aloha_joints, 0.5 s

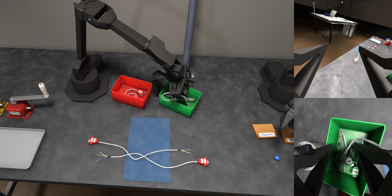R joints 74 14 104 21 41 164, 142 -2 884, -12 43 -89, 96 -18 -21, 45. L joints 8 -10 143 121 52 48, 411 284 1003, 63 -77 -13, -75 -64 15, 66. Camera 770 -136 1561, -65 -4 -76, -6 100 1
[0.135, -0.179, 2.500, 2.107, 0.903, 0.839, 1.00, 1.299, 0.238, 1.818, 0.360, 0.710, 2.870, 0.68]

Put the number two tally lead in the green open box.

[0.135, -0.178, 2.500, 2.107, 0.903, 0.839, 1.00, 1.287, -0.060, 1.930, 0.275, 0.780, 2.704, 0.96]
